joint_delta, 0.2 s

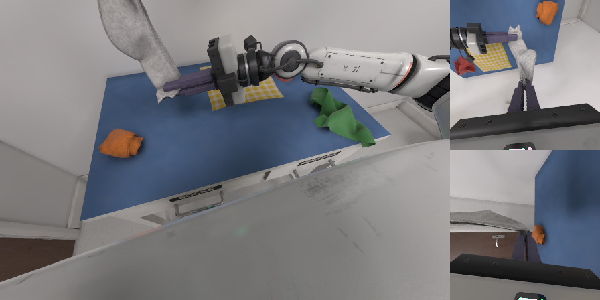R joints 76 57 -80 120 -74 20 69, 472 -2 906, 33 90 -28, -14 -24 -96, 4. L joints 142 15 -93 82 104 -90 63, 490 20 1144, 62 -5 -78, 9 100 1, 7. Torso joints 183. Base. Head -19 58. Camera 135 -22 1138, 50 -17 -85, -32 -95 0

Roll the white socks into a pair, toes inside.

R501503490501514484570501 L497497502501499503501498 B500500500
